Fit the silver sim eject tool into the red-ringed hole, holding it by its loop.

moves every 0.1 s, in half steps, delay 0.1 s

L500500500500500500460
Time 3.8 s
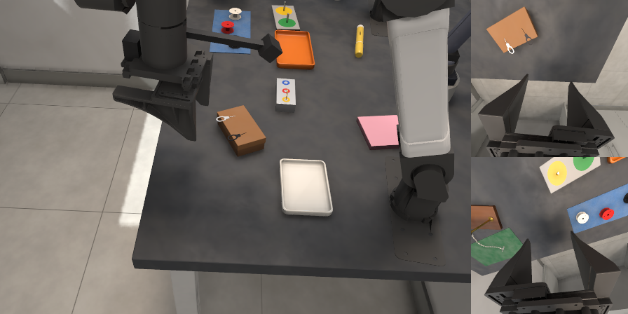C547 R515598504501600499483499402075 L489600360501600501482501402075

L497502516502488500460
L494506544502470498463
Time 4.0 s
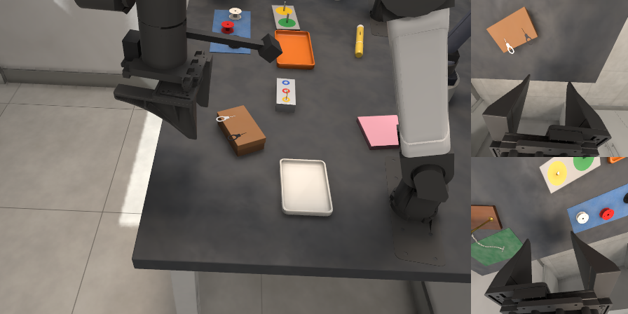C547 R515598504501600499483499401075 L489600360501600501482501402058

L496520574504448498500
L499538602504432496500
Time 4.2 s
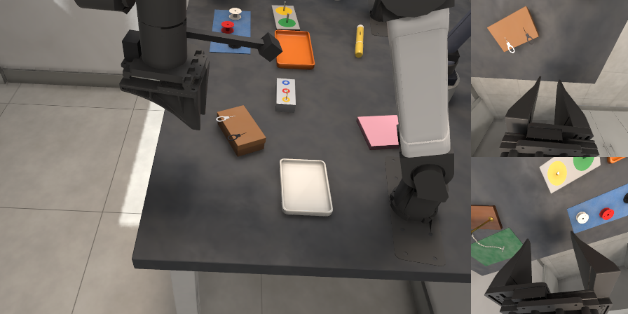C547 R515598504501600499483499401075 L489600362501600501488501401032

L502556620504424494500
L504572622504420496500
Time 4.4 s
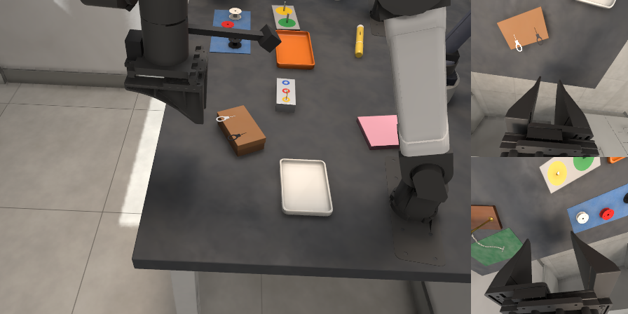C547 R515598504501600499483499401075 L489602368501600502500502400032

L511572606504426496500
L514562581506438498500
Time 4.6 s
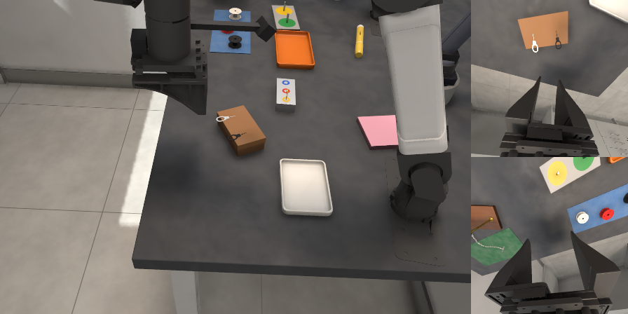C547 R515598504501600499483499401075 L490605375502600502515502401032

L515546555
L512534533504468500500
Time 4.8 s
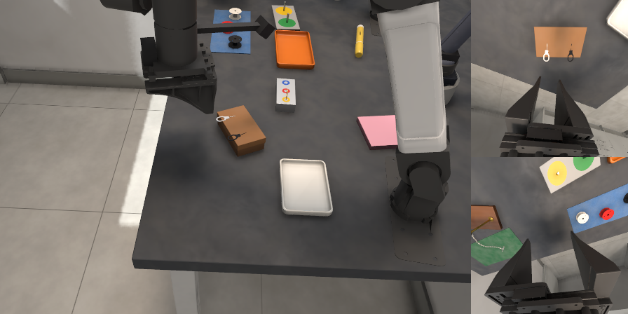C547 R515598504501600499483499401075 L492609379503600503526502403032

L511520519
hold
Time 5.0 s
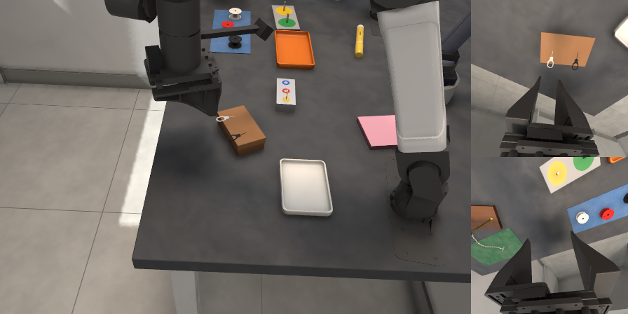C547 R515598504501600499483499401075 L493611380504600503531502405032

hold
hold
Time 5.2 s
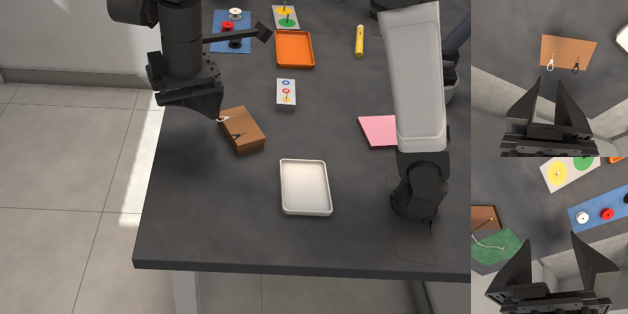C547 R515598504501600499483499401075 L493613380504600503534501406032

hold
hold
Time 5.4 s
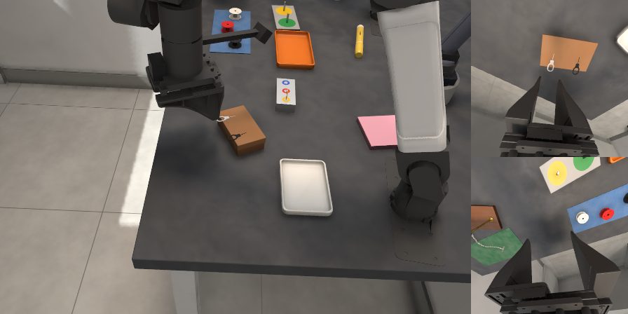C547 R515598504501600499483499401075 L493613381504600503534501406032

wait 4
L506514506500502500500
L510534503496502498500
L510546503496504496500
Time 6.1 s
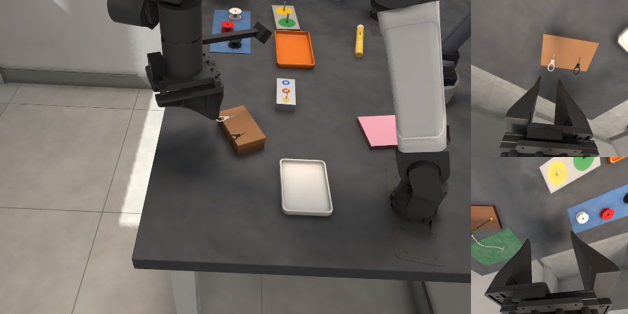C547 R515598504501600499483499401075 L493613381504600503534501406032

L512550505
L508548506
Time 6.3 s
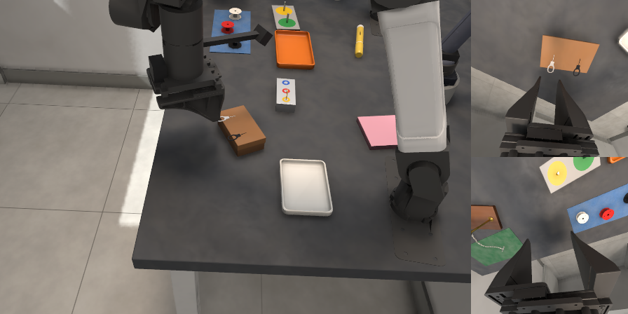C547 R515598504501600499483499401075 L494615381504600502534501406032

L508542508498500498500
L508528508500500500500
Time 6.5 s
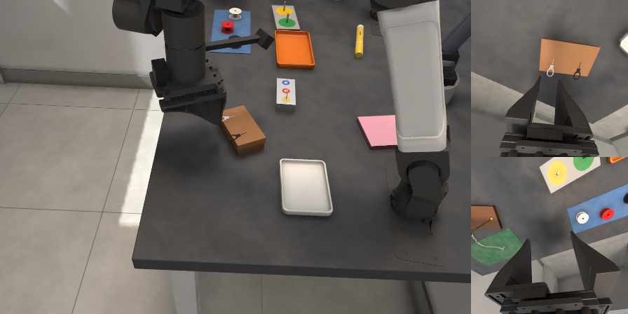C547 R515598504501600499483499401075 L495617381504600502533501406032

L507512510500500504492
L507504510
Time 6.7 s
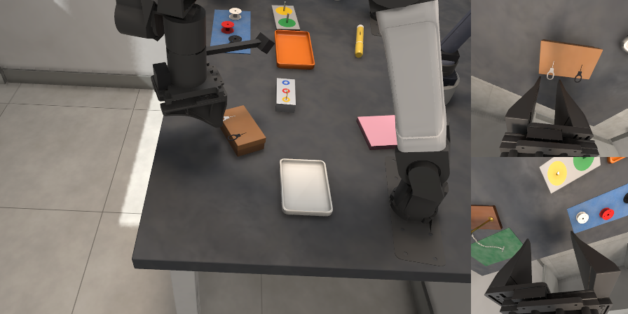C547 R515598504501600499483499401075 L495619381505600502533500406032

L507500510
L506498508
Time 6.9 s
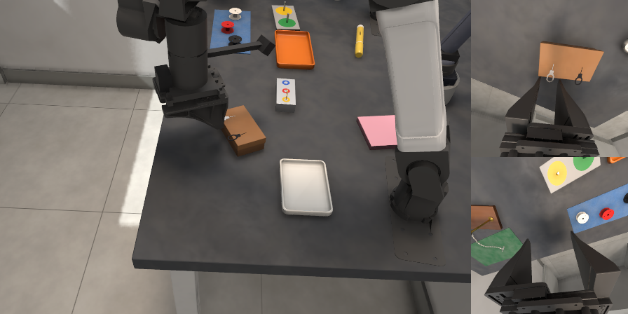C547 R515598504501600499483499401075 L495619381505600502533501406032

hold
hold
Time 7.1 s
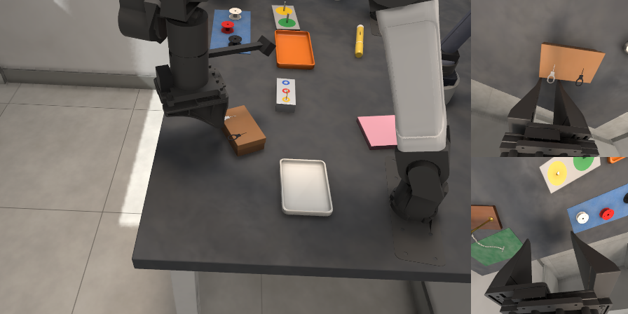C547 R515598504501600499483499401075 L496620382504600502533501405024

hold
hold
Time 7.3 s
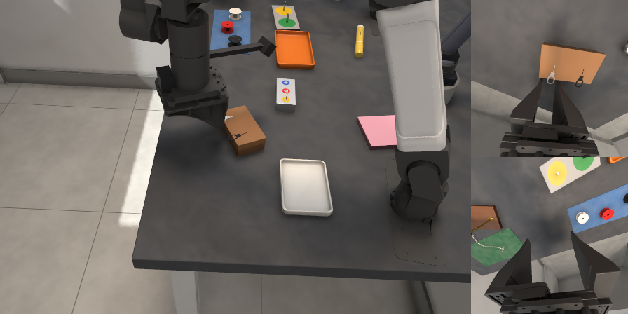C547 R515598504501600499483499401075 L496620382505600502533500406024

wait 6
L500494504500500502500
L500498502500500502497
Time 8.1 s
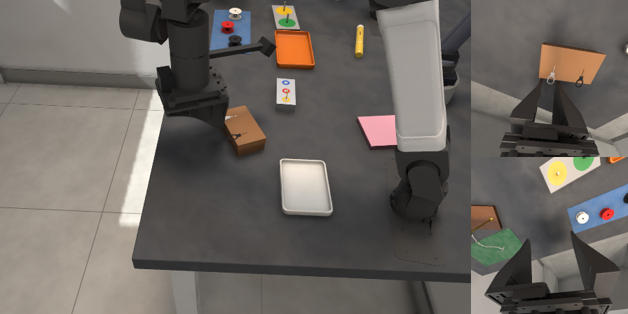C547 R515598504501600499483499401075 L496620382505600502533500406024

L498498502
L498498502500500500497
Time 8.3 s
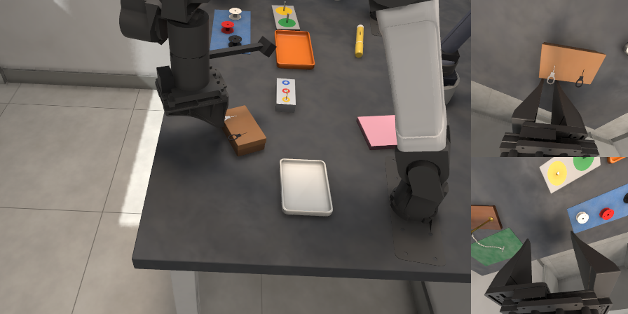C547 R515598504501600499483499401075 L496620382505600502533500406021

hold
L498498502500500502497
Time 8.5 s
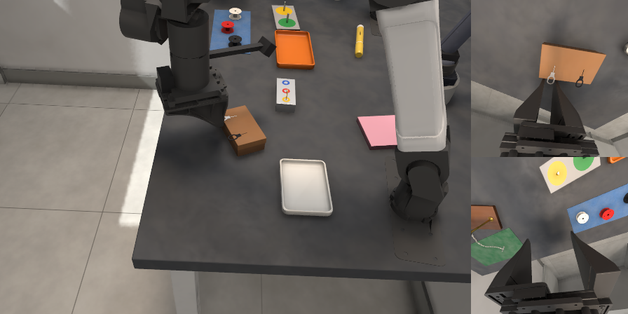C547 R515598504501600499483499401075 L496620382505600502533500406018

hold
L498498502500500502497
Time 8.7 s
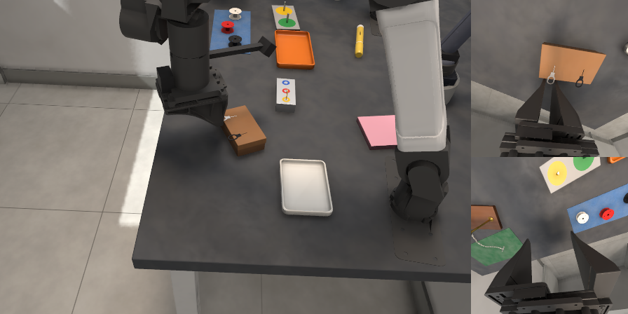C547 R515598504501600499483499401075 L496620382505600502533500406015

hold
L498498502500500502497
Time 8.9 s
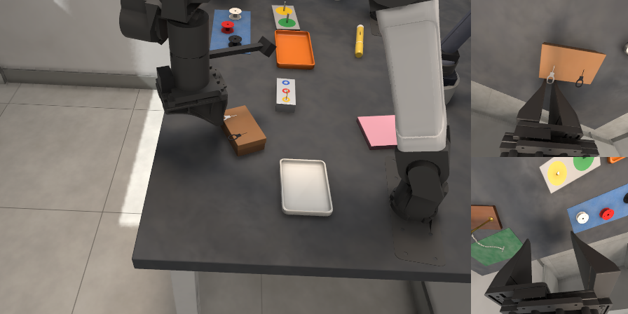C547 R515598504501600499483499401075 L496620382505600502533500406012

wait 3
L492494494500500498500
L485490485498502496500
L471488479496504496500
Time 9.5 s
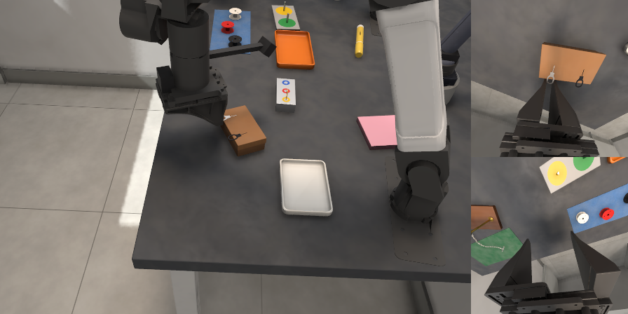C547 R515598504501600499483499401075 L496620382505600502533500406011

L453488478496510498500
L433494479494518502500
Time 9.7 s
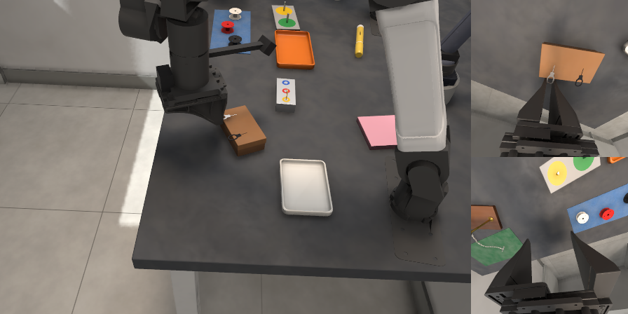C547 R515598504501600499483499401075 L494619381505600502533500405011

L419500482492528506500
L411506488493536510500
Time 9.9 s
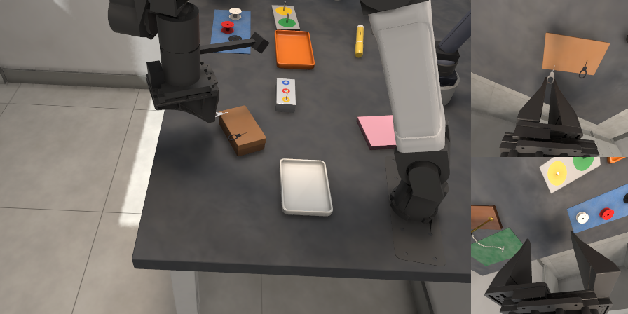C547 R515598504501600499483499401075 L490618381504600502531501405011

L406510493493540512500
L406514497495540512500
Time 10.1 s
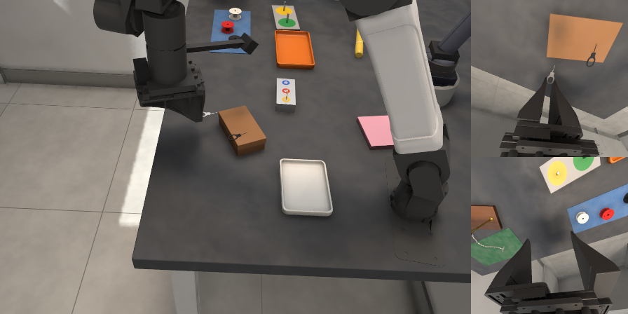C547 R515598504501600499483499401075 L485618381502600501526501404011

L410516499495540512500
L412520498495538512500
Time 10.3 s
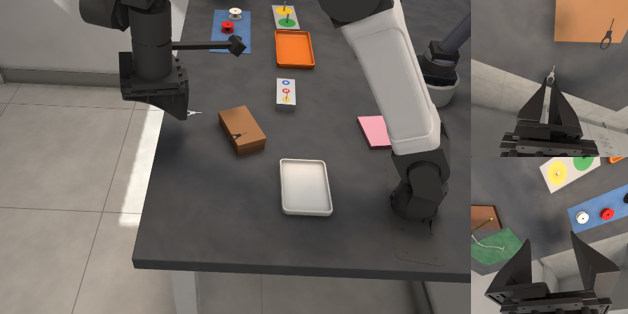C547 R515598504501600499483499401075 L477618382497600501517501401011

L414524496493536512500
L416526494495532512500
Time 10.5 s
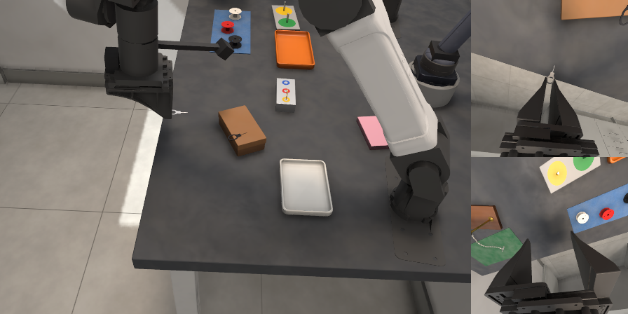C547 R515598504501600499483499401075 L471619383493600501509502400011

L418530494495526514500
L423546492495518514500
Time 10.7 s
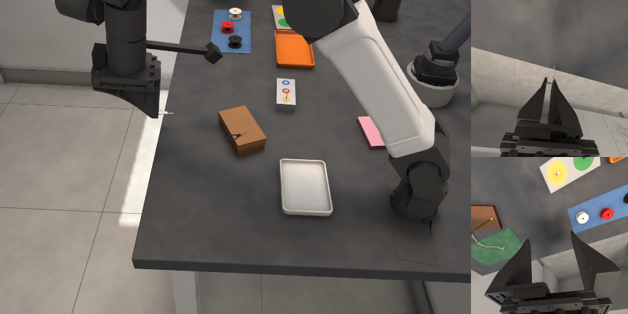C547 R515598504501600499483499401075 L465620384489599502502502400011

L432558493497510518500
L444552503499504522500
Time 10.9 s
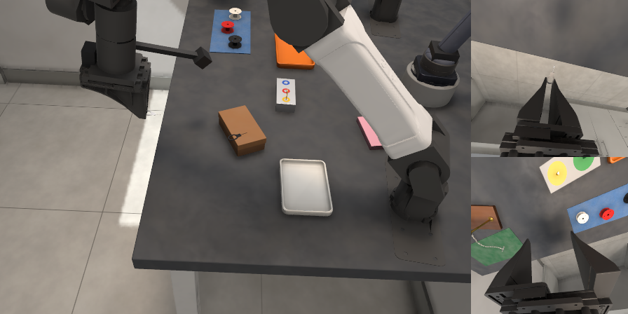C547 R515598504501600499483499401075 L461621384487599502498502400011

L455538514501502528500
L477532513
